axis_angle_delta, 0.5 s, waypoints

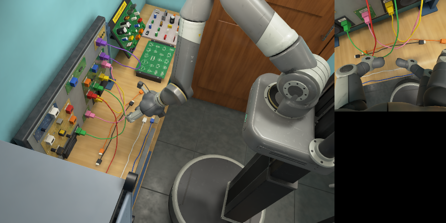R 572 38 951, 60 3 -80, -24 -94 -22, 25, tips 0 -25 158, 30 123 159, 0 23 160, -30 125 157. Base. Camera 342 651 1946, 8 -56 -83, -95 -31 11

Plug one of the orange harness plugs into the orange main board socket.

position: -6.1 -9.4 -6.1; rotation: 0.22 0.58 -0.78 31.8; thumb: 0.0 0.0 0.0; index: 0.0 0.2 -0.2; middle: 0.0 -0.1 0.0; ring: 0.0 0.0 0.0
base: 0.0 0.0 0.0
